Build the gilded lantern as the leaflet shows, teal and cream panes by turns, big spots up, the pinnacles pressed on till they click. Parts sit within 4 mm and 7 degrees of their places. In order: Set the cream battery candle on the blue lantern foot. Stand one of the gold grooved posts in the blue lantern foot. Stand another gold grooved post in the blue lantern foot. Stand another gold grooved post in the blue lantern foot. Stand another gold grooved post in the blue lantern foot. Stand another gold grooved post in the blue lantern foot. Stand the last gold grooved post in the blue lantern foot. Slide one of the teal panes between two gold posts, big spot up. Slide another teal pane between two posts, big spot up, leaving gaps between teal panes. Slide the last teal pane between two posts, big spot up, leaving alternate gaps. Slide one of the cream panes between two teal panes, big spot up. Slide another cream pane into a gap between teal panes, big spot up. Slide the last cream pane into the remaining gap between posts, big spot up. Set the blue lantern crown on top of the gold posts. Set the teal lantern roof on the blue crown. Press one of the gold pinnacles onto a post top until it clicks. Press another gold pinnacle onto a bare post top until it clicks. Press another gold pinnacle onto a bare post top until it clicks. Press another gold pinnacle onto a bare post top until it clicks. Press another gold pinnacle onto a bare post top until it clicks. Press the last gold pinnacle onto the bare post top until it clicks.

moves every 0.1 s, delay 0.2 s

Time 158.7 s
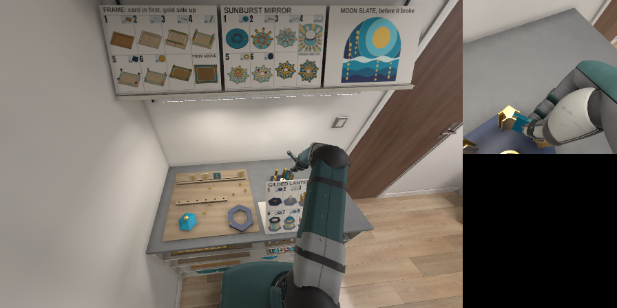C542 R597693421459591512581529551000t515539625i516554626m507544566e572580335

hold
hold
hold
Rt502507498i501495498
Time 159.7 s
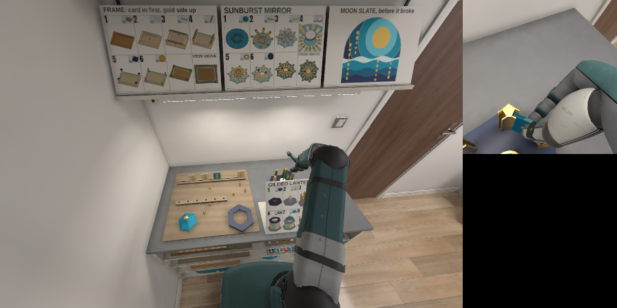C542 R597693421459591512581529551000t515536625i516556626m507544566e572580335

Ri499506500m500500502
Rt500499500i500501500m500500502
Rt500501500m500500502
Ri500499500m500500502
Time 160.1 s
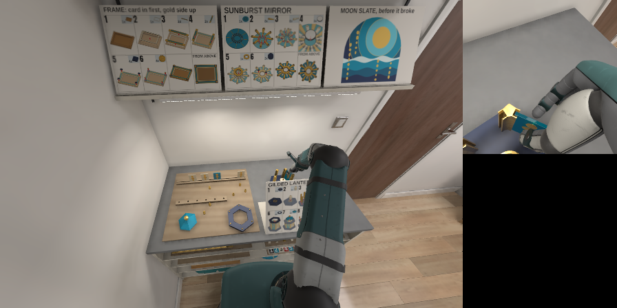C542 R597693421459591512581529551011t515529624i515565625m507544569e572580335

Rm500500502
Rm500500502
Rm500500502
Rm500500502
R500499500m499500502
R500496500m499500502
R499493500
R495487500500498500500
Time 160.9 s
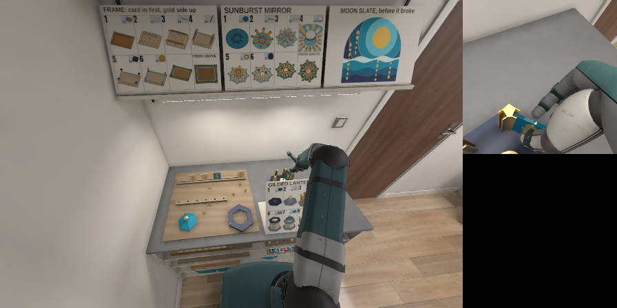C542 R597693421459591512581529551009t515530624i515564625m506543573e572580335

R489481500500496499500i500499500
R476479501500493498500
R463480501501489497500
R449484502501486496500
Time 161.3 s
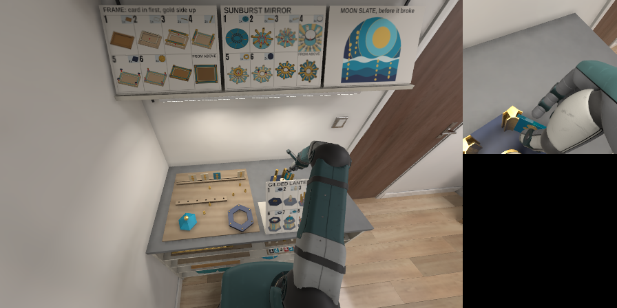C542 R594687421460591511579528554009t515530624i515564626m506543574e569574333

R440488502502483496500
R434493502502481495500
R432497502502480495500
R432500502502480495500
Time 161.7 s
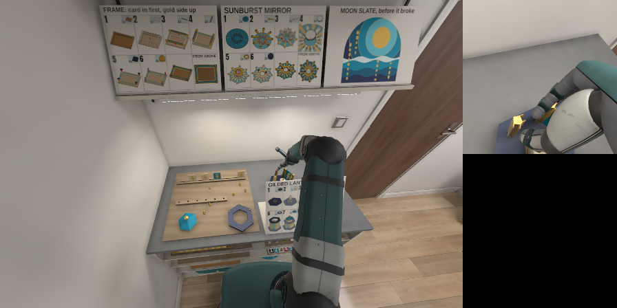C542 R569681422464593504564522573009t515530624i515564626m506543574e558568332

R432502502502481496500
R431502501503481496500
R432502501503480496500
R432501501503480495500
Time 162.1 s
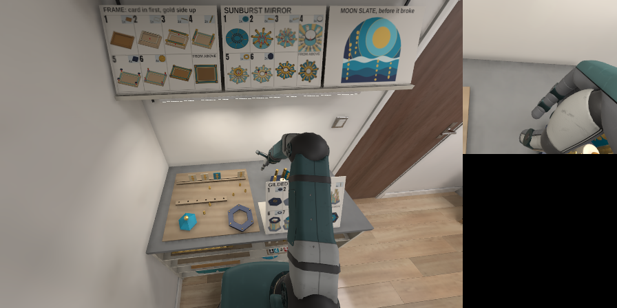C542 R545681422470595498545516588009t515530624i515563626m506543574e546566332

R432501502504481496500
R431502501504481496500
R431503500504481496500
R432502500504481496500
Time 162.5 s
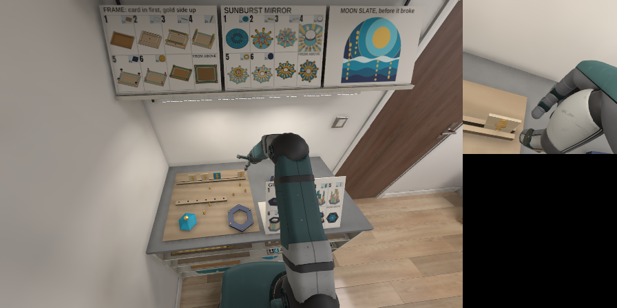C542 R518682423478597495519509598009t515530624i515563626m506543574e533568333

R434502500504482496500
R440501500504484497500
R449501499504487498500
R464501499503491499500
